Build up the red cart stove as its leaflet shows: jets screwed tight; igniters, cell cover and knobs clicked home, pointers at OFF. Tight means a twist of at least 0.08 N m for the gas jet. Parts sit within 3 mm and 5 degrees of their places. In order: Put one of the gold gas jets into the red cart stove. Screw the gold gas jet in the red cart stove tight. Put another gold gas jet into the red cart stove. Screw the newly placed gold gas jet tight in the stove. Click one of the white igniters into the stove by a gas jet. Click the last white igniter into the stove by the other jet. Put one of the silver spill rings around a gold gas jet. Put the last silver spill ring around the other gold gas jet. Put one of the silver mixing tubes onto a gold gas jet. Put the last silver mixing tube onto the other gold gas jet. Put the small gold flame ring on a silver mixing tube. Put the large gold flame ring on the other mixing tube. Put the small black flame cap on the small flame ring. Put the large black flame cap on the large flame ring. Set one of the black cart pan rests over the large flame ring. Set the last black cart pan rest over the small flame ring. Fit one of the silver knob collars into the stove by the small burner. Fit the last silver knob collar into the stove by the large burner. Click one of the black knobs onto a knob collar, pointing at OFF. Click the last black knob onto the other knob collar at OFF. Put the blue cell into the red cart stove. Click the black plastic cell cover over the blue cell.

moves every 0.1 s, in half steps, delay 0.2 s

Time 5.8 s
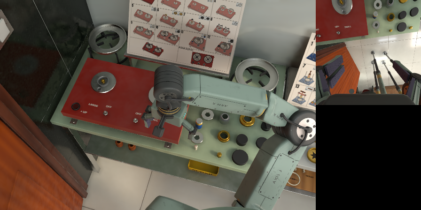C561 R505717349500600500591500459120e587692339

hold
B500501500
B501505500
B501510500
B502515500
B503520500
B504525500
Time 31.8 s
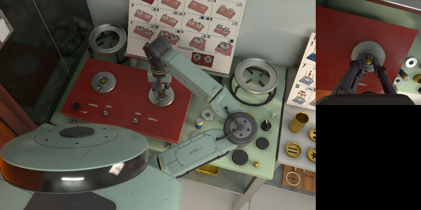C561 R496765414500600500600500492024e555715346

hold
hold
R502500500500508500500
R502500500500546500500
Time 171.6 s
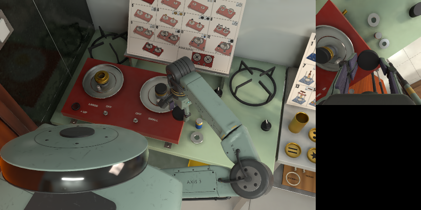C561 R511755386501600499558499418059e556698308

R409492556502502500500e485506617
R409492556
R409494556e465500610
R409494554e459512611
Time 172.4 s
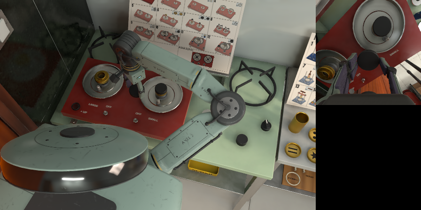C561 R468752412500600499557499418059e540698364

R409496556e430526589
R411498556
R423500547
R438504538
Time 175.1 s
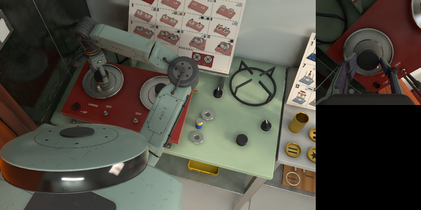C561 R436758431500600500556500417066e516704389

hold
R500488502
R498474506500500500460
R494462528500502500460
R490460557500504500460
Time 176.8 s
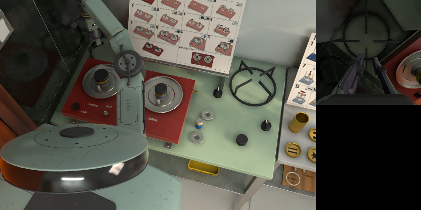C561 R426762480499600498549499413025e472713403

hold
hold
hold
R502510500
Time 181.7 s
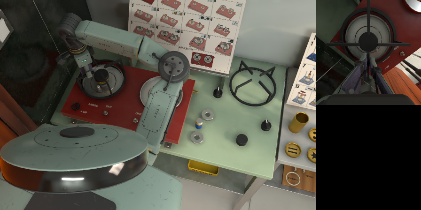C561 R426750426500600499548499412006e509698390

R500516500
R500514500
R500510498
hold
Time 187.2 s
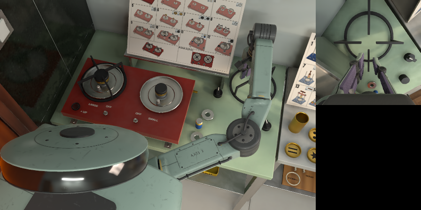C561 R582764426500600500549500413024e557715340

R500524500
R500520500
R500514500
R500508500
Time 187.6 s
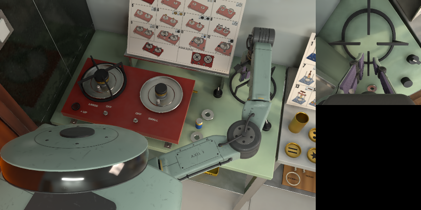C561 R582769426500600500549500413024e558718340

hold
R500500500
R500498500500500500476
hold
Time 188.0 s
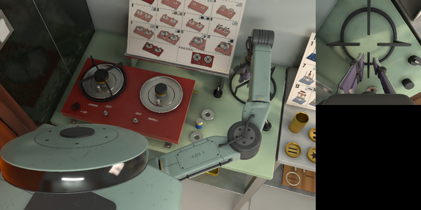C561 R582770426500600500549500413024e558718339

R500500500
hold
hold
hold
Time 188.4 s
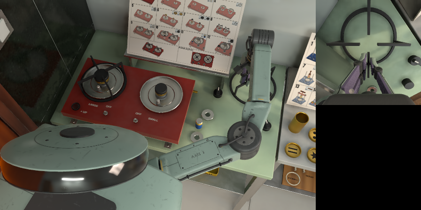C561 R582770426500600500549500413006e558718339

hold
hold
R500488500
R500470500
R500436500
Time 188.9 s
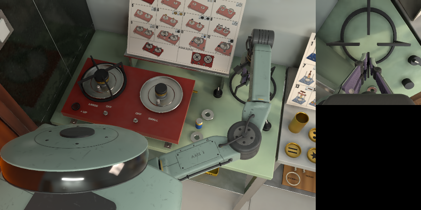C561 R582770426500600500549500413006e558718340

R498410500
R500394500
R500388500
R500384500
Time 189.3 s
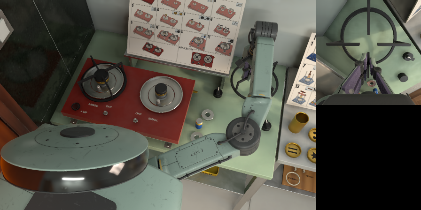C561 R582758426499600500549500413006e557712341

R500386500
R500386500
R498390494
R492412464
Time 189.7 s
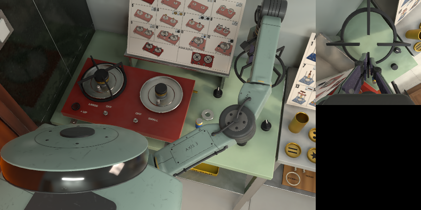C561 R582734426499600500549500413006e551701346

R486438431
R482470403
R475496391
R465516394
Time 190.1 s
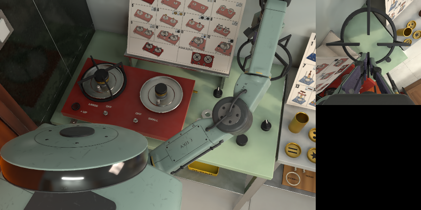C561 R580715419500600500549500413006e548692343

R452524403
R431530422
R414532445
R400534474e497502450
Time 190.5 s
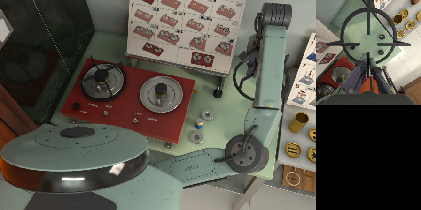C561 R573717397501600500549500413006e553692316

R396530499
R391528517
R393524527
R394524531
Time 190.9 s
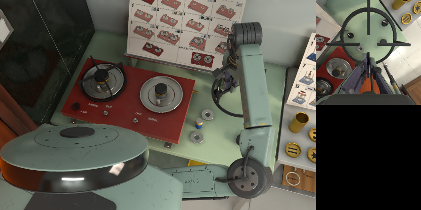C561 R550725390500600500549500413006e553693305

R392524533e494482536
R392524531e499496550
R394524531e506512564
R396526531e502510568
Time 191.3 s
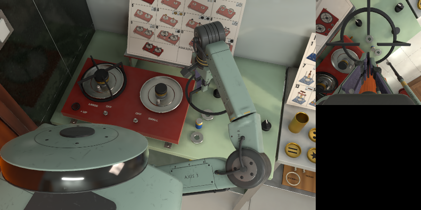C561 R530729396500600500549500413006e552690311

R394526531e503518580
R394530531e495514584
R402532530e487504579
R417534523e491518573
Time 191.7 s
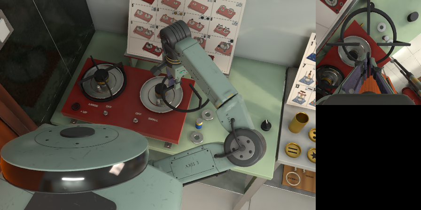C561 R504736403500600500549500413006e552693332

R433536518502502500500e494530567
R463532510e496520538
R482524505
R494512500
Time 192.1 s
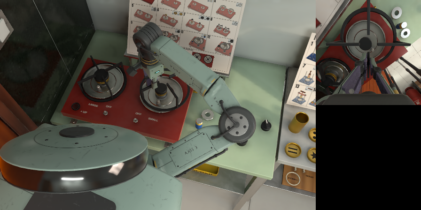C561 R488743407500600500548500413006e550696343

hold
hold
hold
hold
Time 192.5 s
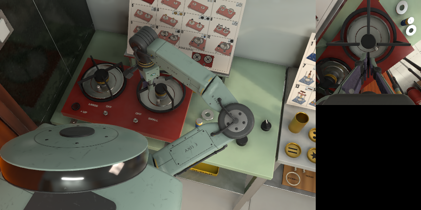C561 R486747408500600500548500412006e550698345

R500508502
R500518502
R500520500
R500518500
R500518500
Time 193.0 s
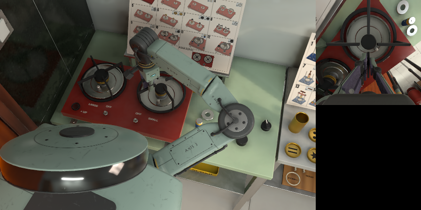C561 R486749408500600500548500412006e551699346

R500516500
R500512500
R500508500
R500504500
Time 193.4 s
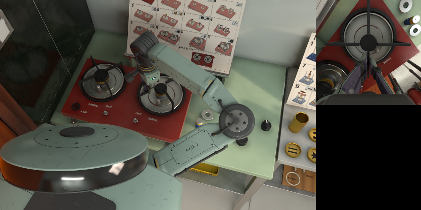C561 R486753408500600500548500412006e551701346

hold
hold
hold
R500500500500500500510
R500500500500500500508
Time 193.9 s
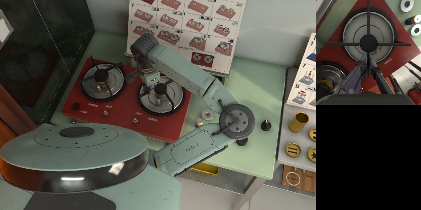C561 R486755408500600500548500412006e551701346

hold
hold
hold
hold
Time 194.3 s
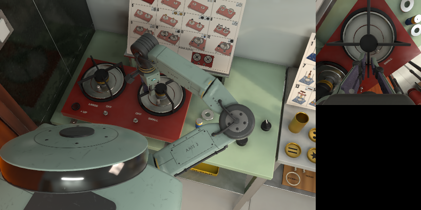C561 R486755408500600500548500412014e551701346

R500488500
R502474498500500500540
R522460495500500500540
R546454491500500500540
R571472487500498500540
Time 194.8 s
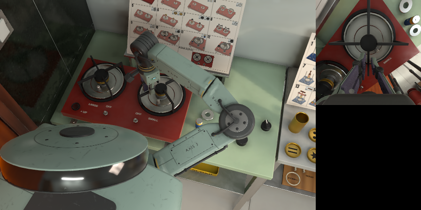C561 R486752408500600500548500412015e551700346

R591500482498498500535
R601518480
R599526480500498498500
R597532480
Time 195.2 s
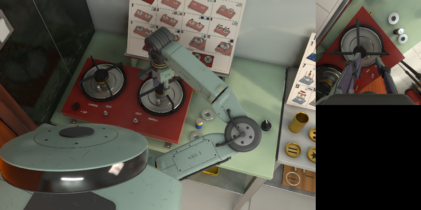C561 R501746406500600500549500413044e555702335

R595534482500498500500e512526439
R593540482500498500500e502498436
R591546482500498498500e500500444
R581556483500498498500
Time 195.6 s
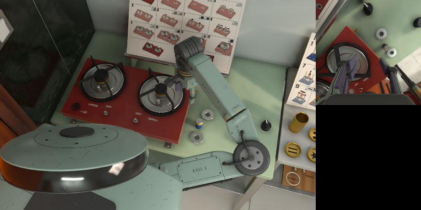C561 R522753402499600500550500414062e560710321

R567568488
R540570491
R514562497
R504548500
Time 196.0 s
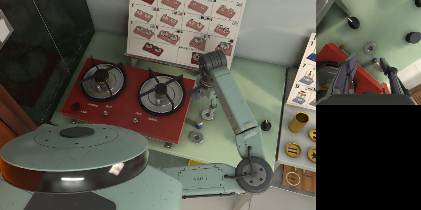C561 R540765398499600500551500414062e561714311

R500530500
hold
R500502500
hold
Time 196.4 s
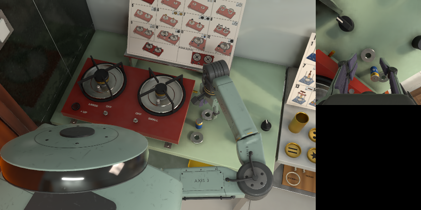C561 R542776398500600500551500414062e562720310

hold
hold
R500512502
R500524502
R500532500
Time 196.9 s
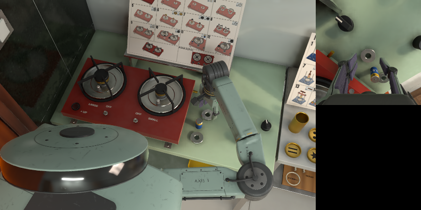C561 R542777398500600500551500414062e562720310

R502532500
R502524500
R500516500
R500510500
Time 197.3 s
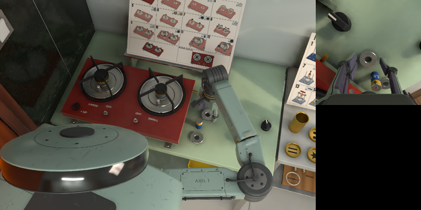C561 R543783398500600500551500414062e562723310

hold
hold
R498500500500498500460
R498500500500498500460
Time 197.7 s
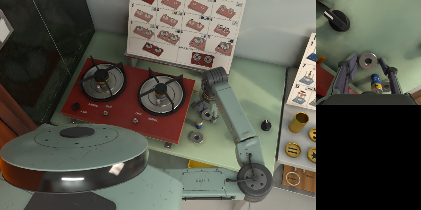C561 R543785398500600500551500414062e562724310

R500500500500500500460
R500498500500500500460
R500498500500500500460
R500500500500500500490
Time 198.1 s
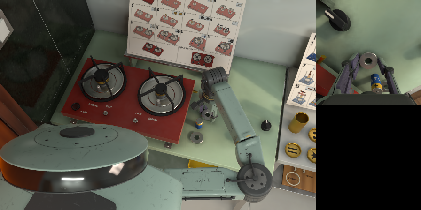C561 R542785398500600500552500415049e562724310

R500500500500500500490
R500500500500500500490
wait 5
R500488500
R500470500
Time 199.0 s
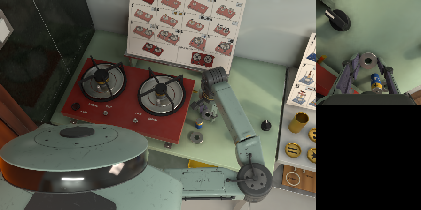C561 R542785398500600500552500415048e562724310

R502440500
R500416500
R500402500
R494396498
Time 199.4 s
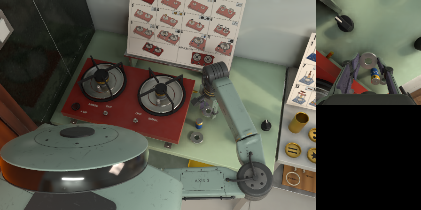C561 R543775398500600500552500415048e562720310

R468406494
R437422490
R411450486498498500500
R399474482
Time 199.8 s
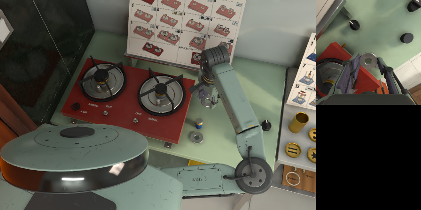C561 R536752397500600500552500415048e559707311

R391488483500498502500
R389494481500498502500
R387498481498496502500
R389502481e487468541
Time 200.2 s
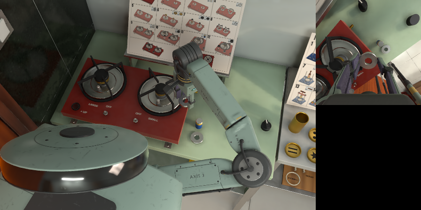C561 R516748393501600500553500415048e558703314

R391508481500498502500e491486555
R391512481500498502500e495504572
R393520483e489502579
R397532483500498502500e486514591
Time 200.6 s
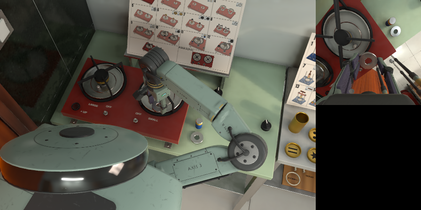C561 R492749389501600500555500416048e555697323

R423546487500498502500e491524577
R451556491
R478548495
R492530499
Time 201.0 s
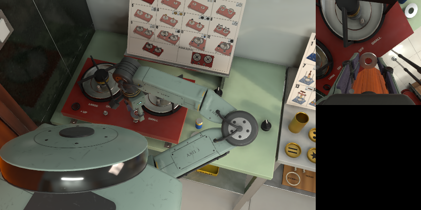C561 R473757385501600500556499417048e552699341

R500514500
hold
hold
R500500500
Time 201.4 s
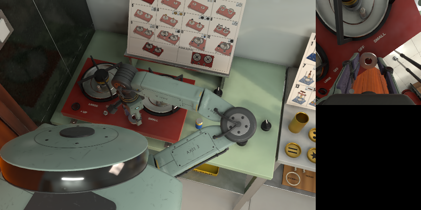C561 R471763385500600500556500417048e552702344

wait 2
R500508500
R500514500
R500516500
R500516500
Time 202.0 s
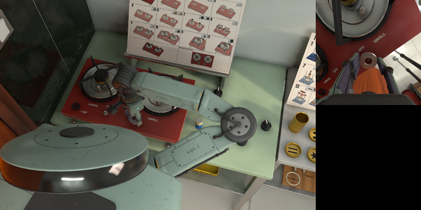C561 R471764385500600500556500417048e552702344

R500516500
R500516500
R500516500
R500514500
